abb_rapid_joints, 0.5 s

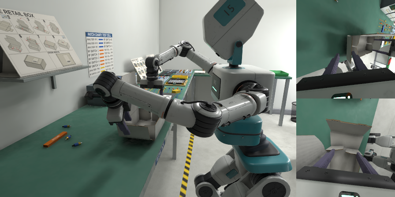R joints 126 26 -122 95 -58 75 -26, 465 -128 88, 0 0 -100, -99 15 0, 91. L joints 88 49 -68 63 -61 102 -156, 526 265 136, -9 -62 -78, 6 -78 62, 52. Torso joints 225. Base. Camera 351 1033 461, 11 -96 -26, -99 -12 -1
T_ROB_R: MoveAbsJ [126.4,25.8,-121.8,94.9,-57.9,75.4,-26.0], vmax, fine, tool0;
T_ROB_R: g_MoveTo 90.8;
T_ROB_L: MoveAbsJ [88.2,49.4,-68.2,62.9,-60.8,101.6,-156.5], vmax, fine, tool0;
T_ROB_L: g_MoveTo 51.9;
Set_torso [225.2];
Set_base [0.0,0.0,0.0];

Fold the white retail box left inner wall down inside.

T_ROB_R: MoveAbsJ [125.6,25.7,-122.2,94.7,-58.2,74.8,-26.2], vmax, fine, tool0;
T_ROB_R: g_MoveTo 90.4;
T_ROB_L: MoveAbsJ [80.9,50.2,-70.9,68.0,-60.3,92.1,-160.9], vmax, fine, tool0;
